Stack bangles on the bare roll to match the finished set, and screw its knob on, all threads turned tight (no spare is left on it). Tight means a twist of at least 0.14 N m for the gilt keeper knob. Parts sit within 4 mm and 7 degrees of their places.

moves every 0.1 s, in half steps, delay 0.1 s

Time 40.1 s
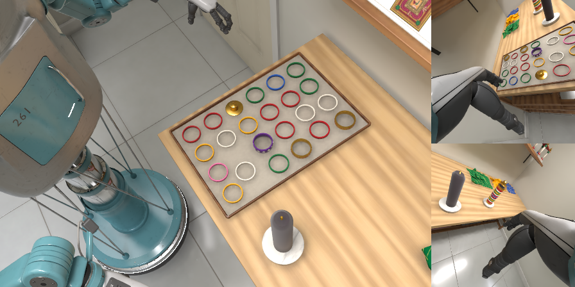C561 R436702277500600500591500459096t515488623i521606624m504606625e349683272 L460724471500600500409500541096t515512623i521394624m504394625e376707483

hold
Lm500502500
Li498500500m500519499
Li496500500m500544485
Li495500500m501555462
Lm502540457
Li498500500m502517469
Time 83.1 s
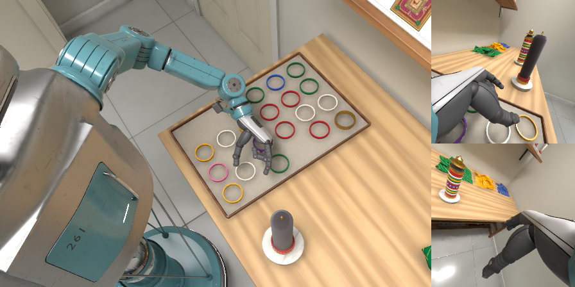C561 R477701198500600500597500476096t515488623i521606624m504606625e387680198 L485757370472560425406500535047t515496624i515412626m506456574e417694429

L477548534502502500500
L488536521502504500500
L495522510
hold
hold
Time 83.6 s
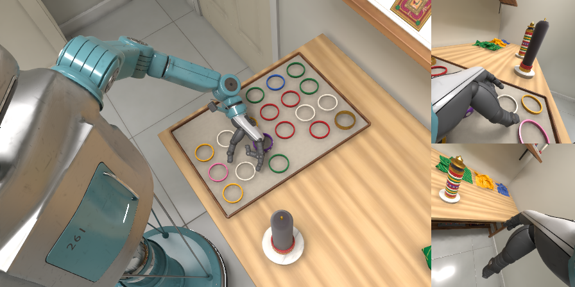C561 R477701198500600500597500476096t515488623i521606624m504606625e387680198 L480767377471560426407500536047t515496624i515412626m506456574e415699425

hold
L502504496
L505510492
L505520494
L500528498
L500528500
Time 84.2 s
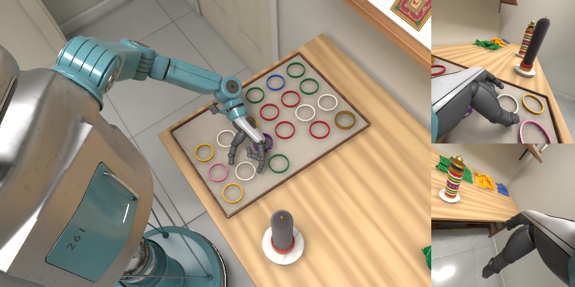C561 R477701198500600500597500476096t515488623i521606624m504606625e387680198 L481769376471560426407500537047t515496624i515412626m506456574e416700423

L500524500
L500514500
Li500499499
L498506500
Lt498499500
hold
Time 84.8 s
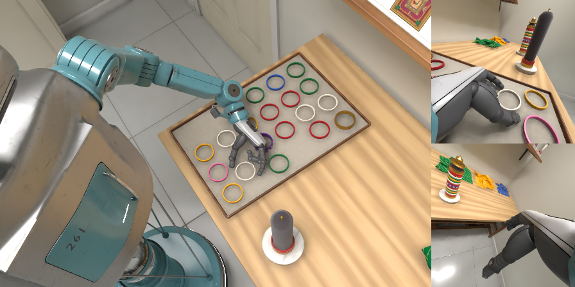C561 R477701198500600500597500476096t515488623i521606624m504606625e387680198 L481774376471560425407500537047t517496624i516411625m506456574e418702421

Lt498493500i499506500
Lt498488500i499512500
Lt498487500i499513500
Lt498497500i499505500
Lt498496500i499506500m500500497
hold
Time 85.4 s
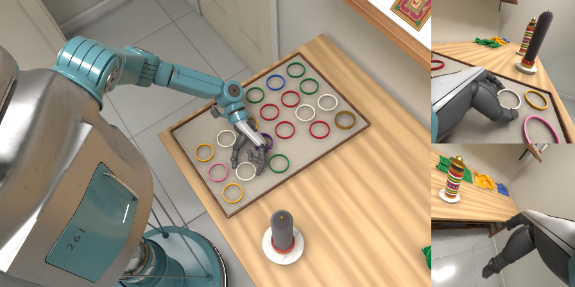C561 R477701198500600500597500476096t515488623i521606624m504606625e387680198 L481774376471560425407500537036t517488624i516418625m506456574e418703420

Lt498495500m500500497
Li499507500m500500497
hold
Lm500500497
hold
L498504500m500500497
L496492500e497490514
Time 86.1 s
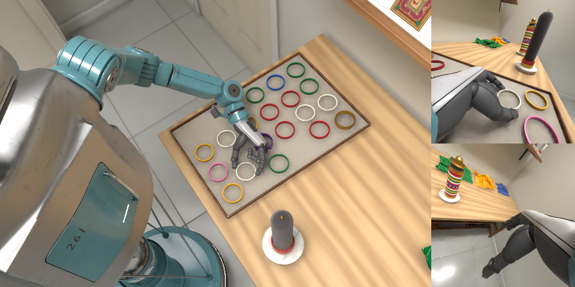C561 R477701198500600500597500476096t515488623i521606624m504606625e387680198 L481773376471560425407501536036t517488625i516418626m506456567e418703420

L496476500e492480523
L500452500t500494499i501506499
L500434500
L500416498
L498402496
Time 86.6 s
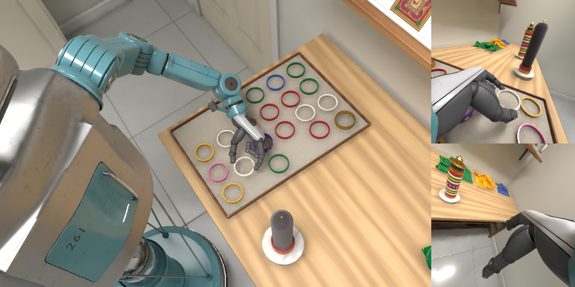C561 R477701198500600500597500476096t515488623i521606624m504606625e387680198 L481763376471561426407500537035t515488624i516419625m506456566e415697427

L499396492e485436551
L499396488e491434547
L500396482e496436540
L500398478498498500500e499438534
L503400468498496500500e501442528
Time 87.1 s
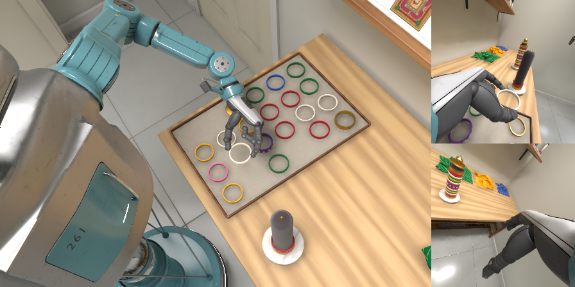C561 R477701198500600500597500476096t515488623i521606624m504606625e387680198 L481735373471561426407500536035t515488624i516419625m506456566e412680439

L506406458498496500500e502464516
L511414447498492500500e506486505
L518428435500488502500e516500502
L526444424500484502500t502494500i500506500e540504500
L530460417498482500500e557514494
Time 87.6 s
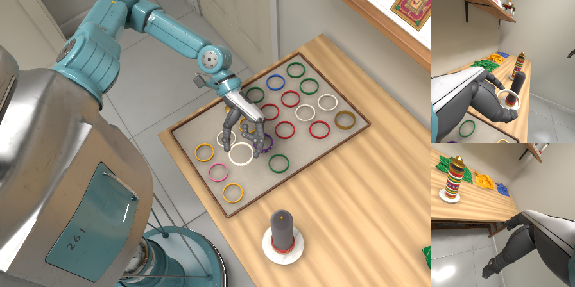C561 R477701198500600500597500476096t515488623i521606624m504606625e387680198 L484713359476561424404499530035t515488624i516419625m506456566e413671444

L535476413498482500500e553552475
L539486411498478500500e542594446
L545496412500474500500e534622419
L547502410500474500500e530626394
L544504416500476500500e527610388
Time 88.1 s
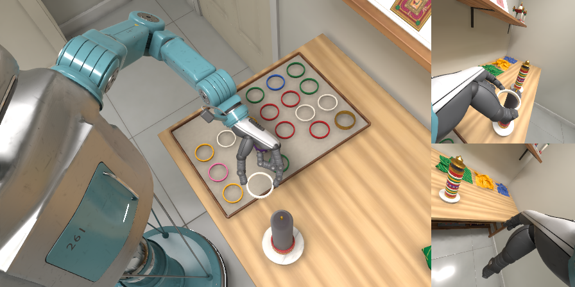C561 R477701198500600500597500476096t515488623i521606624m504606625e387680198 L495709336491560421401500512035t517488624i515419625m506456566e426688434

L539504429500478500500e522584398
L527506450500482500500e512556421
L517504468500486500500
L508500485
hold
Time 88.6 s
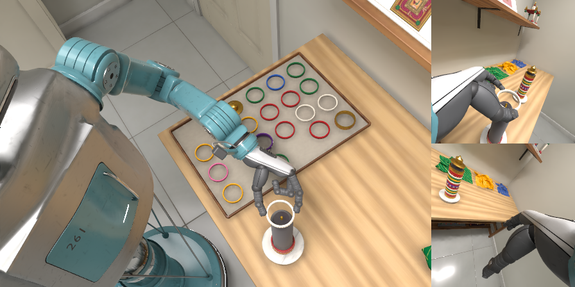C561 R477701198500600500597500476096t515488623i521606624m504606625e387680198 L503710322503560420400500496035t517488624i515419625m506456566e431708411

hold
L500502500
hold
L502504500
L502512502
L502524502t499494500
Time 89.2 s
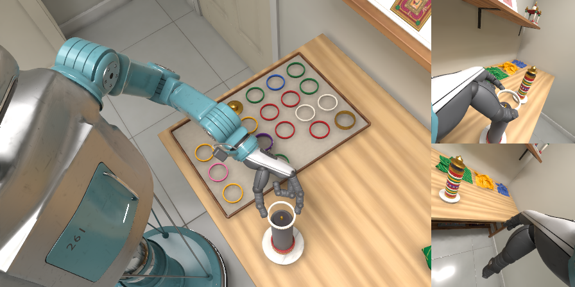C561 R477701198500600500597500476096t515488623i521606624m504606625e387680198 L503710321504560420400500495035t517488624i515419625m506456566e431708410

L500532502
L500536500
L500542500
L500548500
L500552500
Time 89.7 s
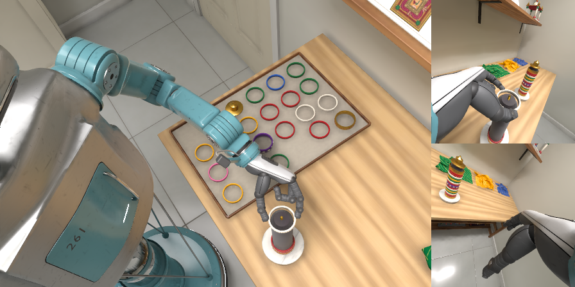C561 R477701198500600500597500476096t515488623i521606624m504606625e387680198 L503720322503560420400500495035t516488625i515419625m506456566e427709410

L500560500
L500572500
L500582500
L500588500
L500590500
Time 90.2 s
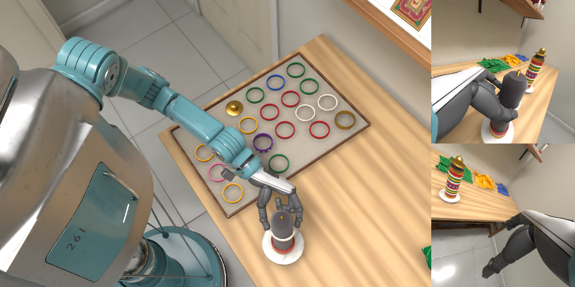C561 R477701198500600500597500476096t515488623i521606624m504606625e387680198 L503738322503560420400500495035t516488625i515419625m506456566e423710408

L500586502
L500576502
L500562500
L500548500
L500532500
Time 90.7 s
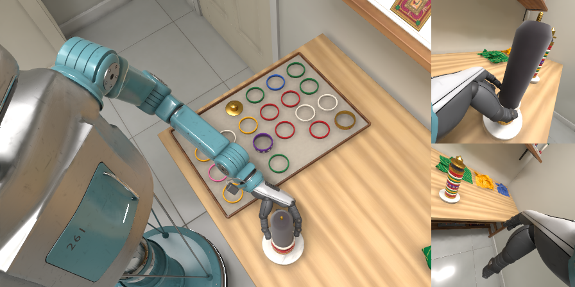C561 R477701198500600500597500476096t515488623i521606624m504606625e387680198 L503758322504560420400500495035t516488625i515419625m506456566e424712405

L500518500
hold
L500502500
hold
Lt501494500
Li500505500
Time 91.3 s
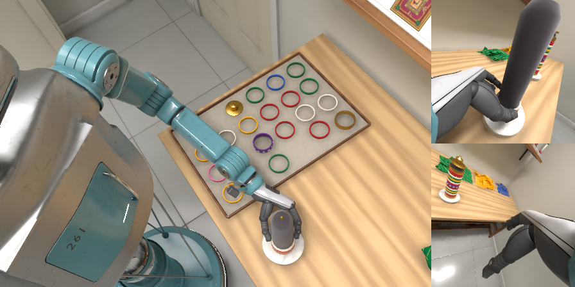C561 R477701198500600500597500476096t515488623i521606624m504606625e387680198 L503761322504560420400500495035t516488625i515419625m506456566e425712404

Lt500498500i500502500
Lt499500500i500499500
Lt499501500
Lt499502500i500498500
Lt500503500i500498500
Lt500504500i500496500
Lm500500503
Lm500500505
L500490504t499501500m500500506
